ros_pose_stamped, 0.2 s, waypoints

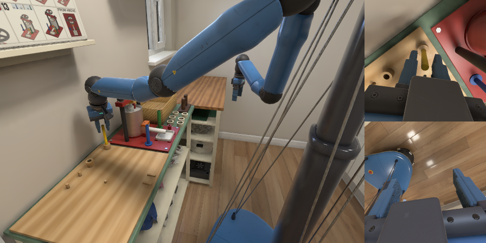R 323 -467 142, 0 0 -100, 0 -100 0, 94. L 730 240 126, 23 -12 -97, -45 -89 0, 28. Base. Camera 27 688 557, 46 -75 -47, -85 -53 1
right_pose: {position: {x: 0.3231, y: -0.4666, z: 0.1417}, orientation: {x: -1.000, y: 0.000, z: 0.000, w: 0.000}}
right_gripper: {position: 0.0940}
left_pose: {position: {x: 0.7302, y: 0.2397, z: 0.1255}, orientation: {x: 0.965, y: -0.228, z: 0.128, w: 0.030}}
left_gripper: {position: 0.0283}
base: {forward: 0.0000, left: 0.0000, turn_left: 0.000}

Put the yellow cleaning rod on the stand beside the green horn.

right_pose: {position: {x: 0.3230, y: -0.4666, z: 0.1418}, orientation: {x: -1.000, y: 0.000, z: -0.001, w: 0.000}}
left_pose: {position: {x: 0.7299, y: 0.2399, z: 0.1260}, orientation: {x: 0.965, y: -0.227, z: 0.130, w: 0.029}}
left_gripper: {position: 0.0032}
base: {forward: -0.0002, left: -0.0001, turn_left: 0.000}
